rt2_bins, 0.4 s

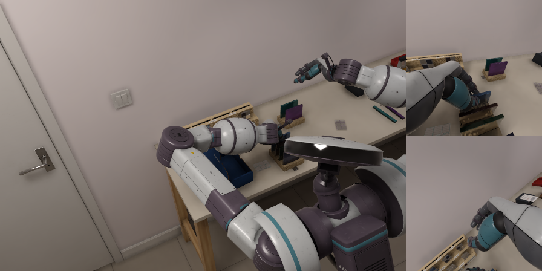R 714 -307 403, 55 59 -59, 70 -71 -7, 26, tips 21 33 153, 30 79 155, 6 80 154. L 705 -215 108, 1 -54 -84, -100 0 -2, 2, tips 21 -45 153, 30 -67 155, 5 -68 154. Base. Camera -408 534 1361, 70 -23 -67, -41 -91 -11

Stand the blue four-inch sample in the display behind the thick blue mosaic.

0 128 128 128 128 128 128 220 128 130 128 128 127 128 128 124 128 128 128 128 128 128 128 255 128 128 128 128 128 128 128 128 128 128 128 128
